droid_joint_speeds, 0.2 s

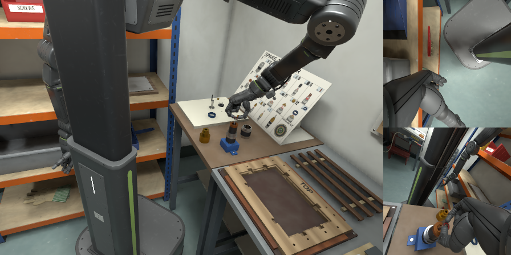R joints 36 80 -87 108 110 -48 -100, 231 -315 934, -10 -4 -99, -30 96 -1, 4, tips 15 26 91, 15 49 92, 5 37 56, -8 35 50, -18 34 46. L joints -25 9 -8 32 10 -25 11, -111 272 624, -81 -5 -58, -56 -18 81, 81, tips 13 10 103, 18 -89 104, 3 -90 105, -11 -90 102, -24 -88 86. Torso joints 926. Base. Camera -521 -512 1375, 75 37 -55, 49 -87 9

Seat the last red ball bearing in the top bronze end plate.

[-0.03, -0.08, 0.00, -0.13, 0.17, -0.09, -0.13, 1.00, 0.000, 0.000, 0.000, 0.000, 0.000, 0.000, 0.000, 0.000, 0.000, 0.000, 0.000, 0.000, 0.000, 0.000, 0.000, 0.00, 0.00, 0.00, 0.00, 0.00, 0.00, 0.00, 0.00, 0.000, 0.000, 0.000, 0.000, 0.000, 0.000, 0.000, 0.000, 0.000, 0.000, 0.000, 0.000, 0.000, 0.000, 0.000, 0.000, 0.000, 0.000, 0.00]
